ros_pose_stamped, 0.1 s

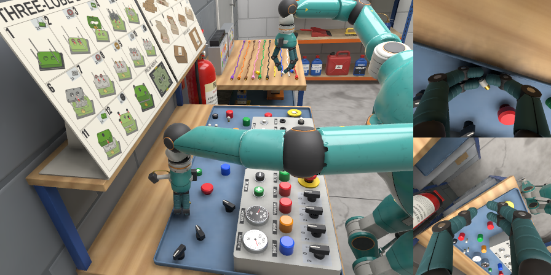R 408 -440 990, 1 0 -100, -86 50 -1, 16, tips 0 -17 146, 12 16 147, -12 16 147. L 689 228 824, 7 3 -100, 25 -97 -1, 6, tips 0 14 130, 12 -6 130, -12 -12 130. Base. Camera 460 786 1435, 20 -82 -54, -98 -19 -8
right_pose: {position: {x: 0.4080, y: -0.4402, z: 0.9898}, orientation: {x: -0.499, y: 0.867, z: -0.003, w: 0.002}}
right_gripper: {position: 0.0160}
right_thumb: {thumb_x: 0.0000, thumb_y: -0.0173, thumb_z: 0.1456}
right_index: {index_x: 0.0115, index_y: 0.0158, index_z: 0.1466}
right_middle: {middle_x: -0.0115, middle_y: 0.0158, middle_z: 0.1466}
left_pose: {position: {x: 0.6888, y: 0.2277, z: 0.8241}, orientation: {x: -0.991, y: -0.126, z: -0.037, w: 0.011}}
left_gripper: {position: 0.0062}
left_thumb: {thumb_x: 0.0000, thumb_y: 0.0144, thumb_z: 0.1298}
left_index: {index_x: 0.0115, index_y: -0.0059, index_z: 0.1304}
left_middle: {middle_x: -0.0115, middle_y: -0.0118, middle_z: 0.1303}
base: {forward: 0.0000, left: 0.0000, turn_left: 0.000}

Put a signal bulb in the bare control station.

right_pose: {position: {x: 0.4080, y: -0.4402, z: 0.9899}, orientation: {x: -0.499, y: 0.867, z: -0.003, w: 0.002}}
right_gripper: {position: 0.0162}
right_thumb: {thumb_x: 0.0000, thumb_y: -0.0172, thumb_z: 0.1456}
right_index: {index_x: 0.0115, index_y: 0.0162, index_z: 0.1470}
right_middle: {middle_x: -0.0115, middle_y: 0.0162, middle_z: 0.1470}
left_pose: {position: {x: 0.6888, y: 0.2277, z: 0.8231}, orientation: {x: -0.991, y: -0.126, z: -0.036, w: 0.011}}
left_gripper: {position: 0.0002}
left_thumb: {thumb_x: 0.0000, thumb_y: 0.0102, thumb_z: 0.1280}
left_index: {index_x: 0.0115, index_y: -0.0063, index_z: 0.1299}
left_middle: {middle_x: -0.0115, middle_y: -0.0078, middle_z: 0.1296}
